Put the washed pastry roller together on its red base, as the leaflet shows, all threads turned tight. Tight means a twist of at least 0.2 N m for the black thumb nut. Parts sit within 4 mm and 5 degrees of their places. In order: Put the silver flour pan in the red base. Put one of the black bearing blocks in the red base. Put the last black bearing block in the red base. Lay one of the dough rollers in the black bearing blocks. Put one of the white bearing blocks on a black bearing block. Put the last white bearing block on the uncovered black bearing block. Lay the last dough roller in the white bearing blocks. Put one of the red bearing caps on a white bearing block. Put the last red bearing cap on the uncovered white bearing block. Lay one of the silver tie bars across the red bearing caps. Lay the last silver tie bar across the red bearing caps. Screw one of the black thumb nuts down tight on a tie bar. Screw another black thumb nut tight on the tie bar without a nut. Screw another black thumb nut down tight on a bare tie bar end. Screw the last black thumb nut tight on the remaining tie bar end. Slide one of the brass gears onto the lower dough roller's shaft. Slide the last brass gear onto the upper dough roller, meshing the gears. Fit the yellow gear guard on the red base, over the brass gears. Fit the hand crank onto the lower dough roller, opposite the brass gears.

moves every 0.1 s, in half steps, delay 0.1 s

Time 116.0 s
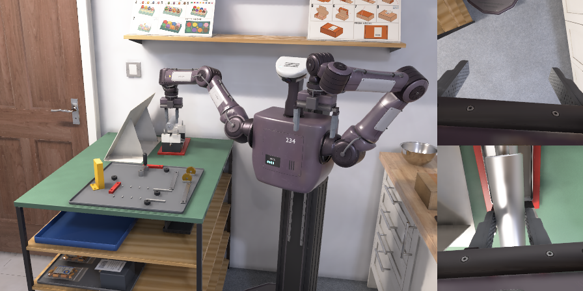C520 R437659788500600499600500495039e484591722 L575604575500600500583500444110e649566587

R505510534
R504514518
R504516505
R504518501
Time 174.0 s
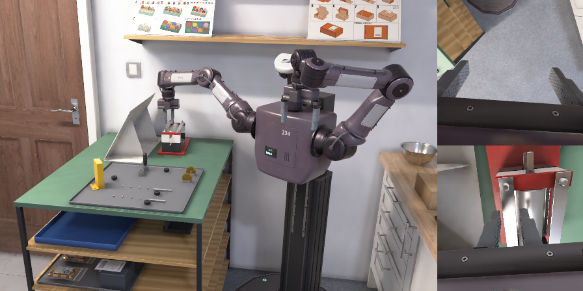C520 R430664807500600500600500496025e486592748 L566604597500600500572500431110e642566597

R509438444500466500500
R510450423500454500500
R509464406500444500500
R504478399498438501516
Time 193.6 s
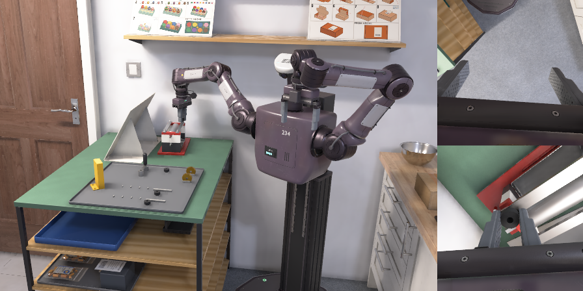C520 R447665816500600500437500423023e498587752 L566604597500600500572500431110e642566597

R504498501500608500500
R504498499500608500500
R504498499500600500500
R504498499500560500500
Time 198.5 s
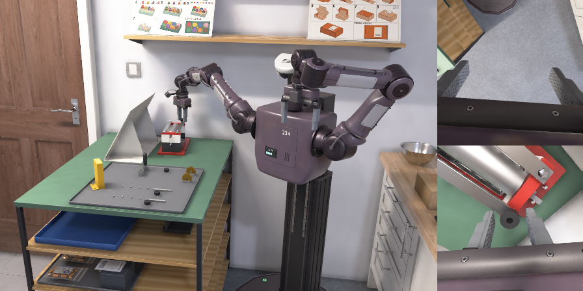C520 R447665816500600500438500578042e489588747 L567604597500600500572500431110e642566597

hold
R504498499500500500468
hold
hold
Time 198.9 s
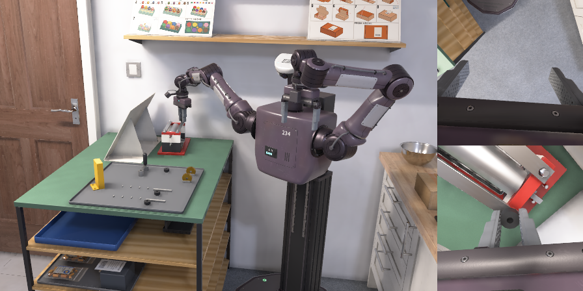C520 R447665816500600500438500578023e488589747 L567604597500600500572500431110e642566597

R502498499501508502500
R502498499500544500500
R503498501500584500500
R503498501501600502500
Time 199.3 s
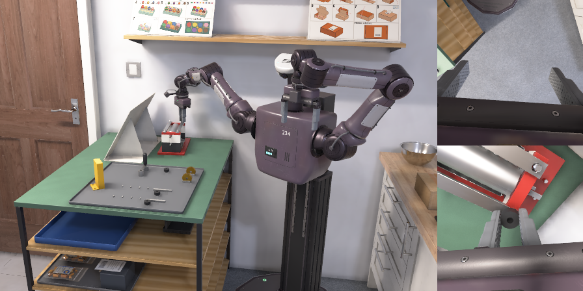C520 R447665816500600500458500591023e489588746 L567604597500600500572500431110e642566597

R501498502501602502500
R501498502500602500500
R501498502500604500500
R501498502501604502500
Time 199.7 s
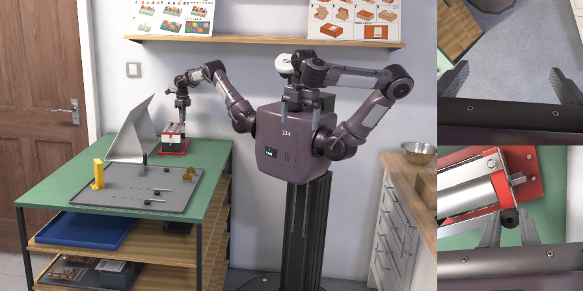C520 R447665816500600500535500594023e492584745 L567604597500600500572500431110e642566597

R501498502500602500500
R501498502500602500500
R501498502502602499500
R503498503502602499500
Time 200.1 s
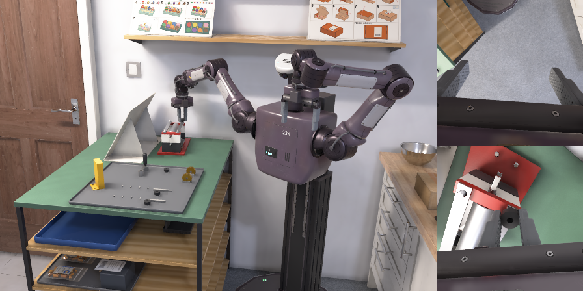C520 R447665816500600499592500540023e495582745 L567604597500600500572500431110e642566597

R503498503500602500500
R503498503500604500500
R503498503502604499500
R503498503502602499500
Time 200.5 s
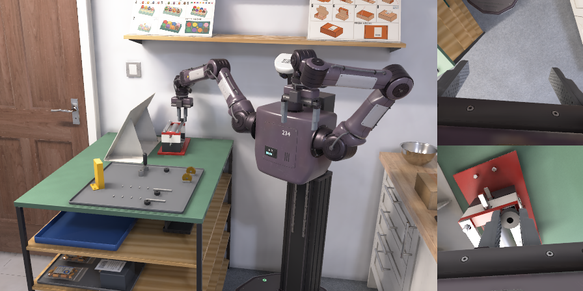C520 R447665816500600500593500463023e497581746 L566604597500600500572500431110e642566597

R503498503500602500500e502504506
R503498503500602500500
R505498503500602500500
R504498501500604500500
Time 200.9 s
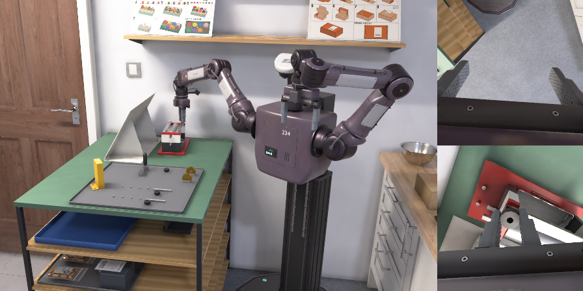C520 R447665816500600500538500408023e498582748 L566604597500600500572500431110e642566597

R504498501500604500500
R504498501500602500500
R504498501500602500500
R504498501500602500500
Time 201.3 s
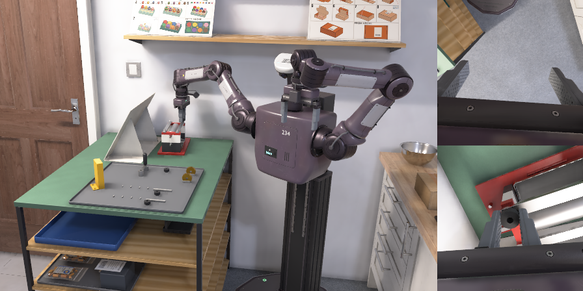C520 R447665816500600500460500408023e498585751 L566604597500600500572500431110e642566597

R504498501500602500500
R504498501500602500500
R504498499500602500500e491524510
R504498499500602500500
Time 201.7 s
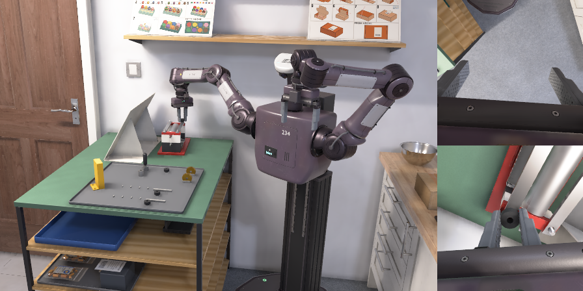C520 R447665816500600500404500474023e497592755 L566604597500600500572500431110e642566597

R504498499500594500500
R504498499500558500500
R504498499500520500500
hold
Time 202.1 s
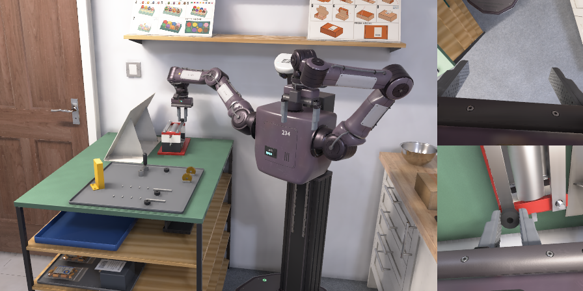C520 R447665816500600500402500519023e495595756 L567604597500600500572500431110e642566597

hold
R504498499500500500519
hold
hold
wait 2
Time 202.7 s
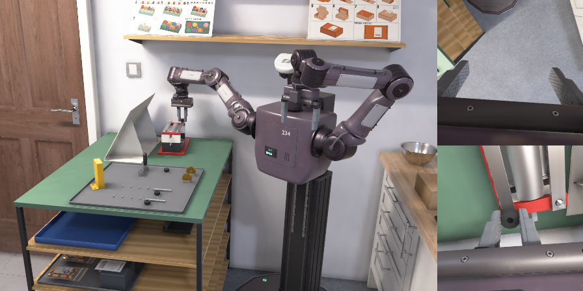C520 R447665816500600500402500520030e495595756 L567604597500600500572500431110e642566597

R502498499
R502498499500476500500
R502498499500434500500
R504498501501406502500
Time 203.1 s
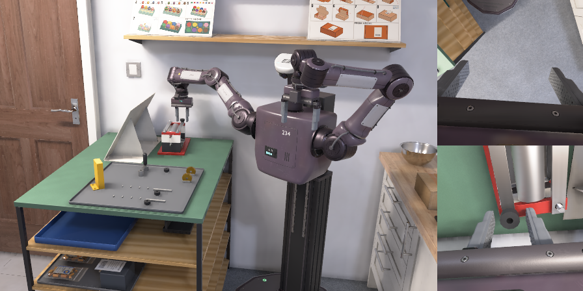C520 R447665816500600500400500505042e495595756 L567604597500600500572500431110e642566597

R504498499500398500500e511472488
R504498499500400500500
R502498499500400500500
R503498501500398500500
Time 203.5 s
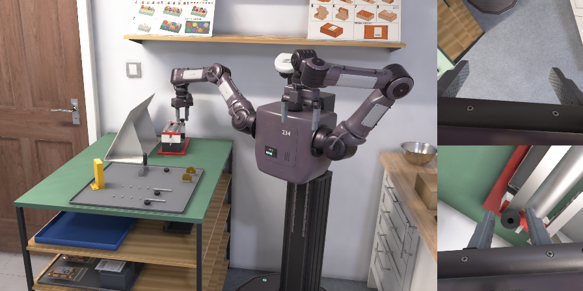C520 R447665816500600500425500434042e497589753 L567604597500600500572500431110e642566597

R503498501500398500500
R502498499500400500500
R502498499501400502500
R504498499501400502500
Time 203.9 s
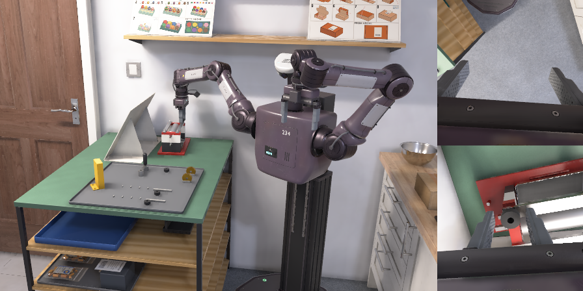C520 R447665816500600500504500400042e498584750 L567604597500600500572500431110e642566597

R504498501500400500500
R503496501500400500500
R502498499500400500500
R502498499500398500500
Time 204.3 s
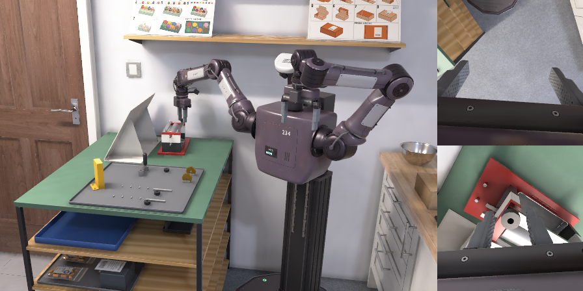C520 R447665816500600500567500425042e498582748 L567604597500600500572500431110e642566597

R503498501501398502500
R504498501501400502500
R504498499500400500500
R502498499500400500500
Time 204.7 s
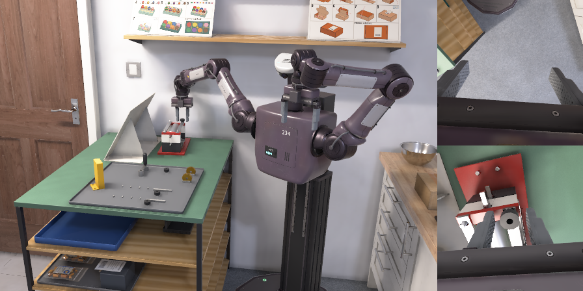C520 R447665816500600500600500495042e497581746 L567604597500600500572500431110e642566597

R503498501500400500500e484508495
R503498501500400500500
R502500499500400500500
R502498499498398501500
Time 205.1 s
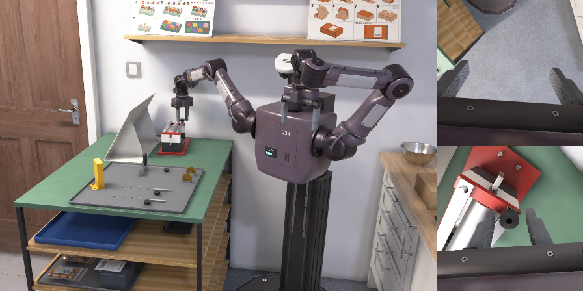C520 R447665816500600500575499566042e493582744 L567604597500600500572500431110e642566597

R502498499498398501500
R502500499501400502500
R502498499501400502500
R504498499500400500500
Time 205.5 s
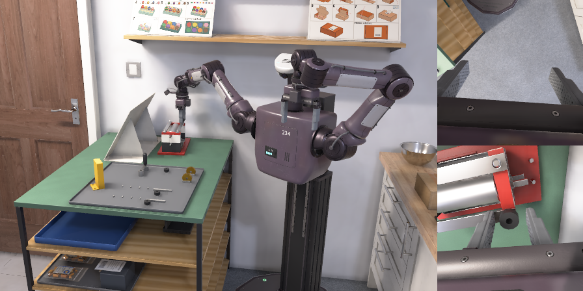C520 R447665816500600501505499600042e491584745 L567604597500600500572500431110e642566597

R502498499500400500500
R502498499500424500500
R503498501498464501500
R504498501
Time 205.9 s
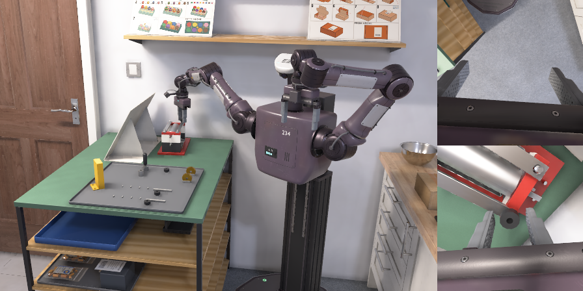C520 R447665816500600501445499583042e488587745 L567604597500600500572500431110e642566597

hold
R502498499500502500460
R502498499500502500460
R502500499500500500460
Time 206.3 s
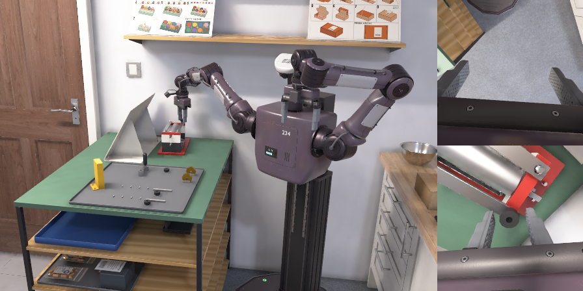C520 R447665816499600500444500583042e489588746 L567604597500600500572500431110e642566597

hold
R504498499500500500460
hold
hold
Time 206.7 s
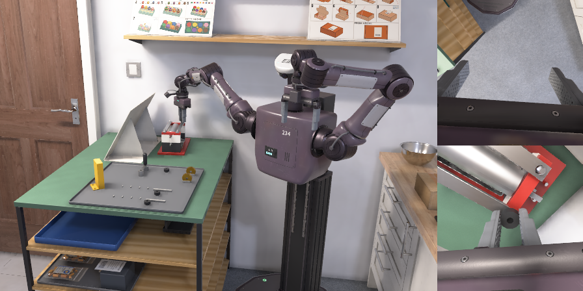C520 R447665816500600500444500583023e489588746 L567604597500600500572500431110e642566597

hold
R503498501500524500500
R503498501500566500500
R503498501500594500500
R503498501500600500500
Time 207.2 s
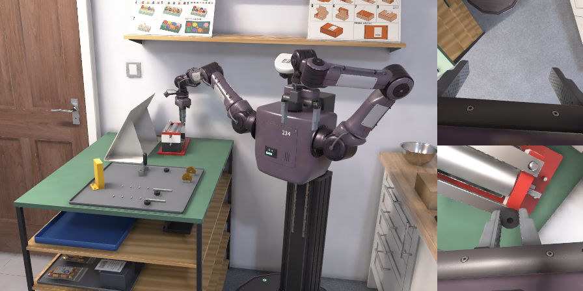C520 R447665816500600500465500594023e490587746 L567604597500600500572500431110e642566597

R503498501500600500500
R503498501500602500500
R503498501500602500500
R503498501500600500500
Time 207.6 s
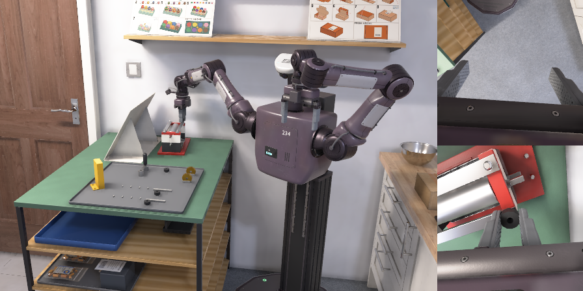C520 R447665816500600500541500591023e492583745 L567604597500600500572500431110e642566597

R503498501500600500500
R503498501500602500500
R503498501500602500500
R503498501500600500500
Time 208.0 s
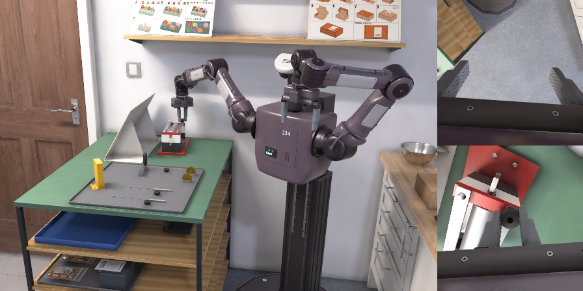C520 R447665816500600500594500535023e495581745 L567604597500600500572500431110e642566597

R503498501500600500500
R503498501500600500500
R503498503500602500500
R503498503500602500500e502504506
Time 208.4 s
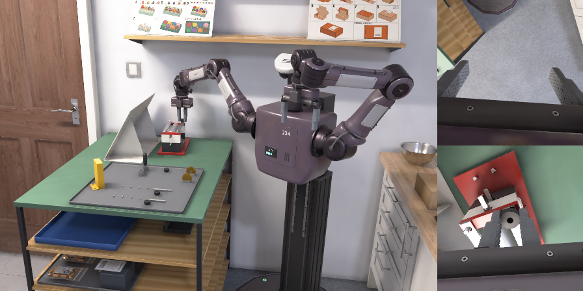C520 R447665816500600500591500459023e497582747 L567604597500600500572500431110e642566597

R503498501500600500500
R503498501500600500500
R504498501500602500500
R504498501500602500500
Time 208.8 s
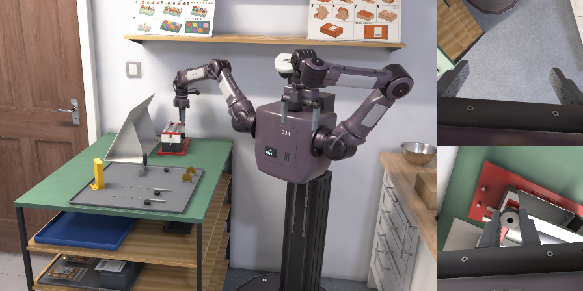C520 R447665816500600500535500406023e498583748 L567604597500600500572500431110e642566597

R504498501500600500500
R504498501500600500500
R504498501500602500500
R504498501500602500500
